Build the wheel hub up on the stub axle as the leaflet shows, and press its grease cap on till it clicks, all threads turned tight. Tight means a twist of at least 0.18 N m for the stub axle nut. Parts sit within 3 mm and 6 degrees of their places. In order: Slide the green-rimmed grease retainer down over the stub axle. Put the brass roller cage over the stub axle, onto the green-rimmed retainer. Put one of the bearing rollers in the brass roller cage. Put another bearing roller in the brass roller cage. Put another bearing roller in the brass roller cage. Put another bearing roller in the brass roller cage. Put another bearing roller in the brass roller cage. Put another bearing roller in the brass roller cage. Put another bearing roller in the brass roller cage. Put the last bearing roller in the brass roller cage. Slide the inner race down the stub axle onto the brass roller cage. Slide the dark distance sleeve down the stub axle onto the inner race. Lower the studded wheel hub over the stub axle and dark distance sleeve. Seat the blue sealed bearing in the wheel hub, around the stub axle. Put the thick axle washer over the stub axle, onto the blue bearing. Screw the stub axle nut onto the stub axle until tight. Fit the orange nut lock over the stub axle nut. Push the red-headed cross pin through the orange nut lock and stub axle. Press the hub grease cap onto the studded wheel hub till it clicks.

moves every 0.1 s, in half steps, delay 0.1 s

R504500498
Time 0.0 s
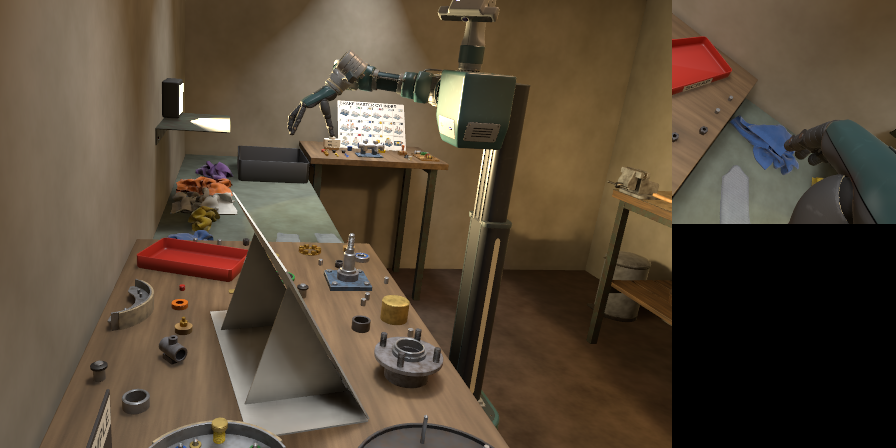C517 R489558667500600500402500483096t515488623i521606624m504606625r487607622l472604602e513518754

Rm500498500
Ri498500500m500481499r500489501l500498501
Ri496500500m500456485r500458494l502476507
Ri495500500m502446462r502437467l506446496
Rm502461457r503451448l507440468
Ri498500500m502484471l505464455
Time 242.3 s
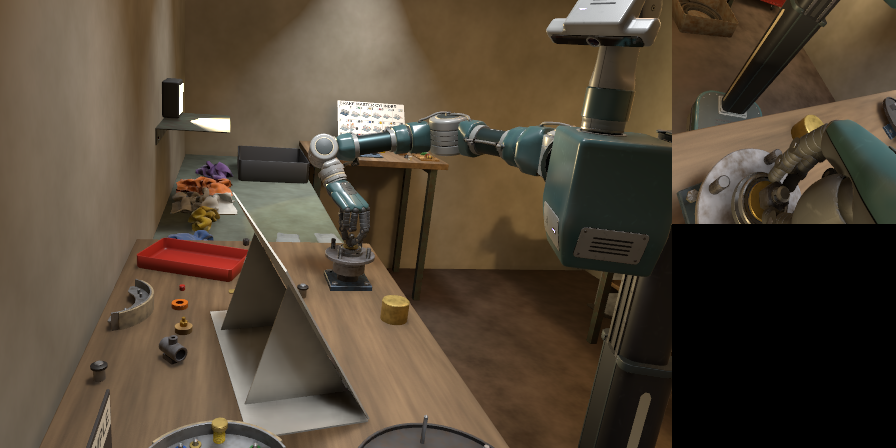C517 R521607578500600499574499433020t515528625i524564626m506564626r490540566l478539560e578542604

Rt503519494i498492497m500492496r500500497
R501500497502514499500l501500497
R501500497501554502500t502514496i499493498r500500497
R504498498501594502500m499493497r500500497l501500497e563502537
R504498500500614500500t501516495i499492497m499492497
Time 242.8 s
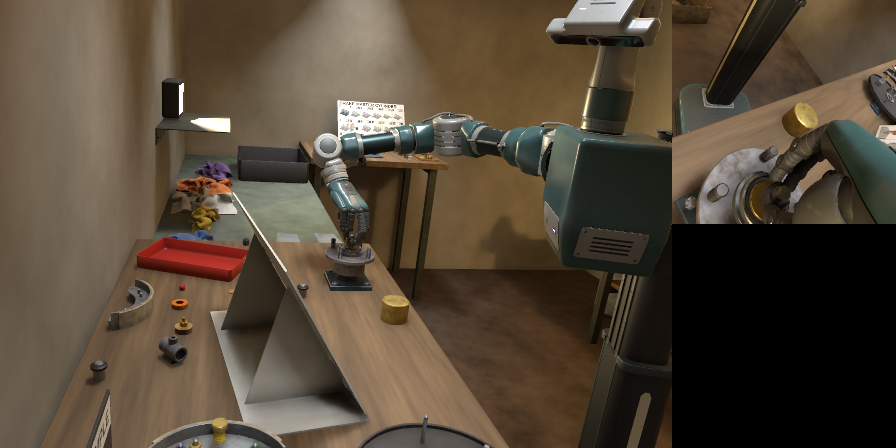C517 R521607579500600500556500417018t515530624i524564625m507564625r490540562l479539556e581543606

R504500498500618500500t503518494i499491497m499491496r500501497l500500498
R504500498498618501500t504520493i498490497m500489496l500500498e602496537
R504498498498614501500r500501497l500500498
R504498498500606500500l500501498
R504500498500598500500r500501498
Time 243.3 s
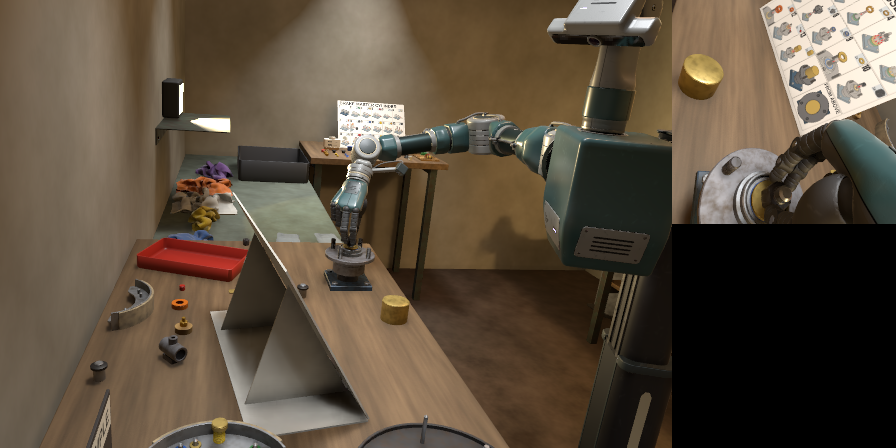C517 R521608579501600500459500409018t515531623i524564625m506564625r490541558l479539553e604542615

R504500498500590500500
R503500497500580500500
R503500497500574500500t503519494r500501499l500501499
R505500496500574500500
R505500496500574500500
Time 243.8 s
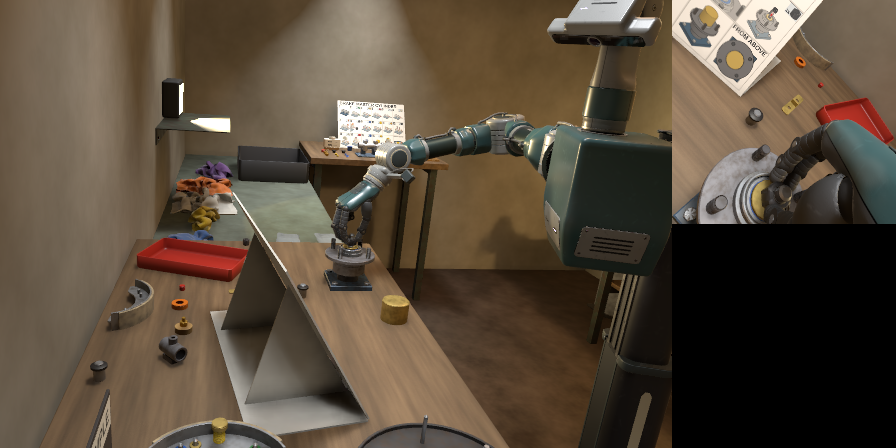C517 R521608579501600500408500460018t515531624i523564625m506564625r490542556l478541551e617541617

R505500496502572499500
R505500496502576499500
R503500497502586499500e462500498
R503500497502596499500
R503500497502604499500
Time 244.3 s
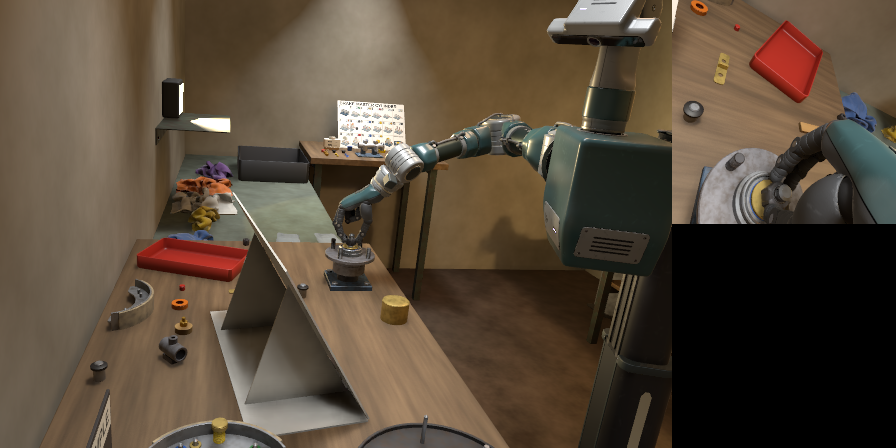C517 R521607579500600499404500528018t515531624i524564625m506564625r490542556l478541551e615541617

R503500497502612499500e401500479
R503500497502616499500
R503500497501618497500
R501500497501618497500
R503500497501618497500e412504456
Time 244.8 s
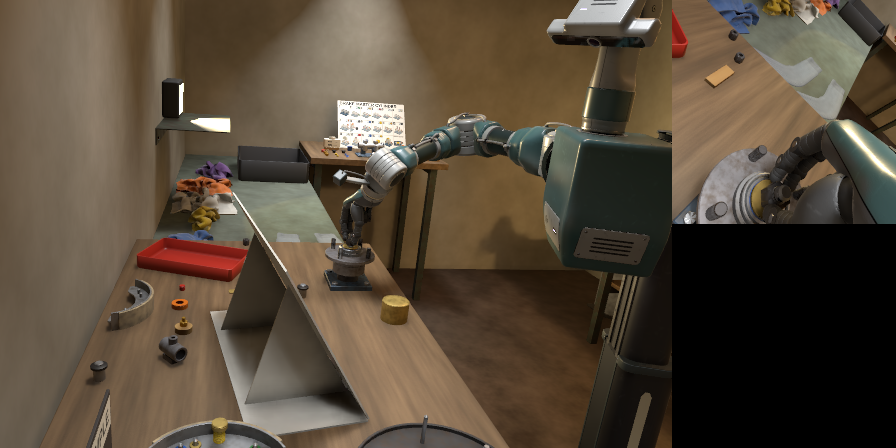C517 R521607578499600499471501596018t516531624i523564625m506564625r490542556l478541551e591542611

R503500497501616497500e420478455
R503500497501610497500t501516495i499491497m499491496
R503498497501576497500t500506498i500497499m500497499
Rt500499500i500501500m500501500
R503498497500506500500t500499500i499501500
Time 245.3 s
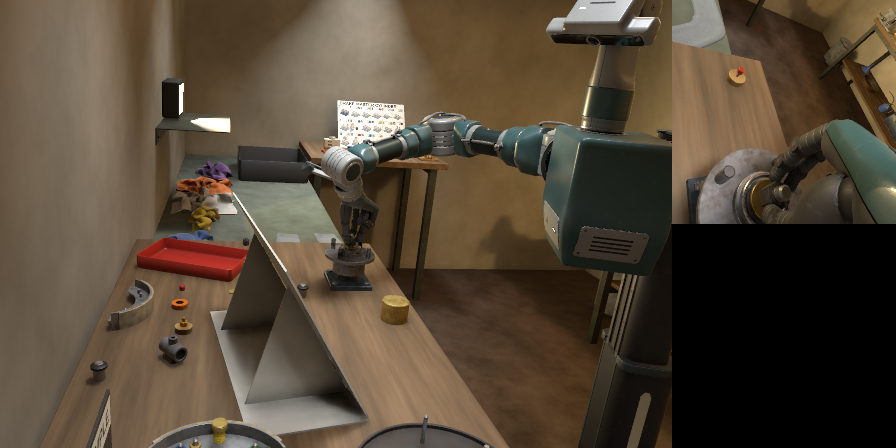C517 R521607578500600500553500585019t516530624i524564625m506564625r490542556l478541551e574542601

Rt500499500i499502500m500502500e492446493
Rt500498500i500502500m500502500e492446493
Rt500495500i500505500m500505500r500500501l500500501
Rt499495500m500505500r500500503l500500503
Rt499496500r500499504l500499503
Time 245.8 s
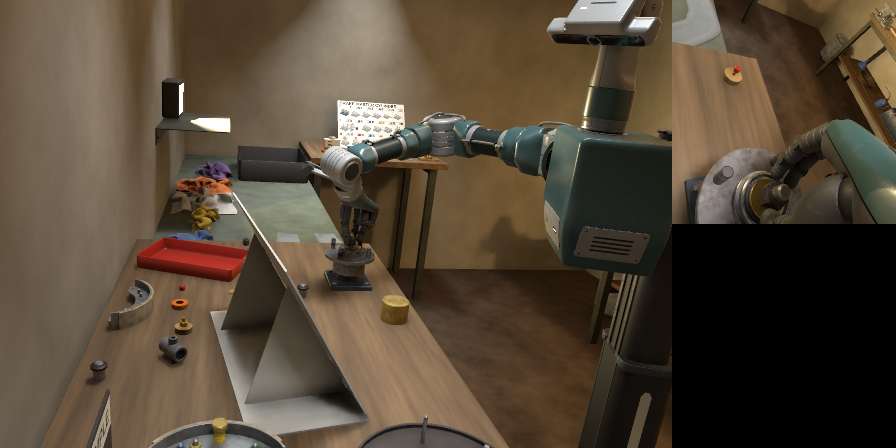C517 R521607578500600500554500584029t516525624i523569625m506569625r490542557l478541552e574542601

Rr500498507l501498505
Rl501499503
Rr500500503l500500503
Rr500500502l500500502
Rr500500502
Rl500500501
R502500499500496500500l500500501
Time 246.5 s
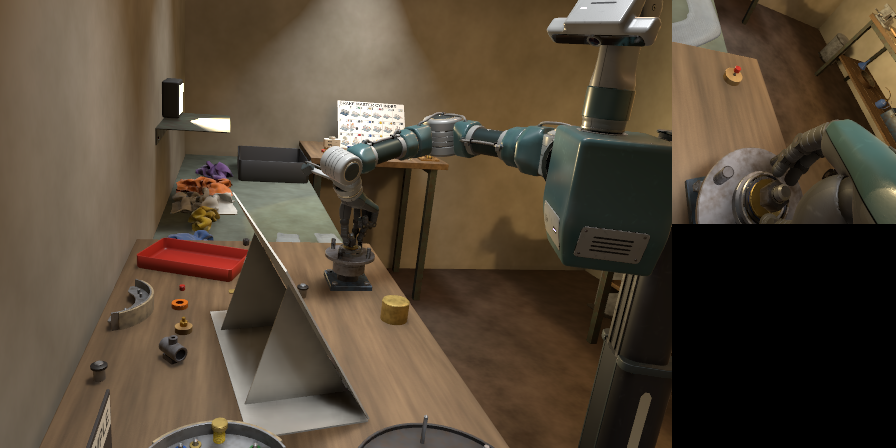C517 R521607578500600500553500585033t515523624i523571625m506571625r490540565l478540558e574542601

R502500499501460502500e514482511
R502500499501418502500l501499501
R504498498500392500500
R503498497500388500500e569482541
R503498497500388500500
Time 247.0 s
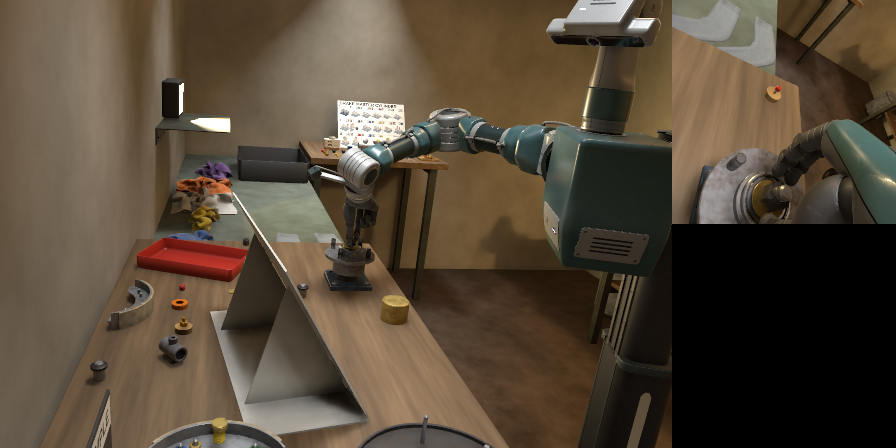C517 R521608578500600500508500600033t515523624i523571625m506571625r490540566l479539560e580539605

R503498497501388502500
R503500497501386502500e608500541
R502498499501388502500
R502498499500392500500
R502498499498398501500
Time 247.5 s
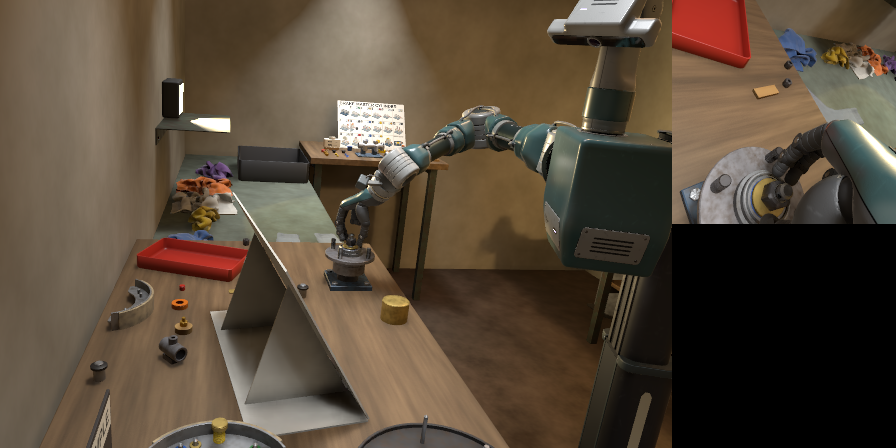C517 R521608578500600501421500561033t515523624i523571625m506571625r490540566l479539560e603538615

R502498499498408501500e568502509
R500498500498418501500
R500498500498426501500
R500500500499428503500
R500498500499428503500
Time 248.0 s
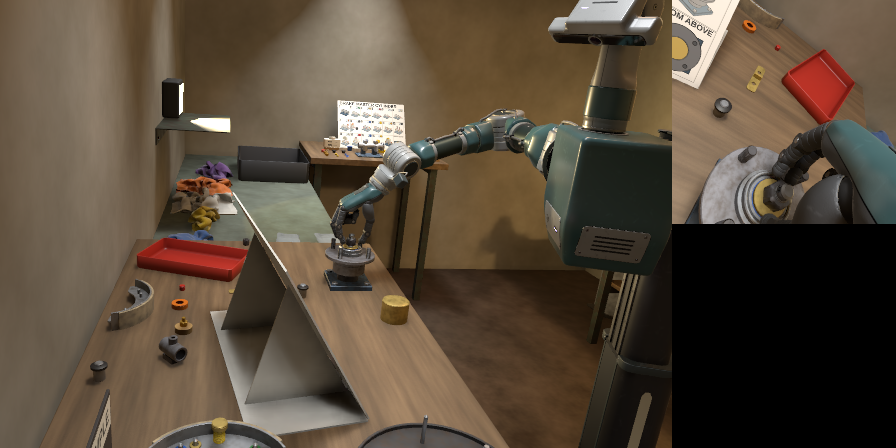C517 R522608579501600500401501486033t515523624i523571625m506571625r490540566l479539560e617538617

R500498500501428502500
R501498497500428500500e472494495
R501498497500424500500
R500498496501420502500
R502498495501412502500e440502488
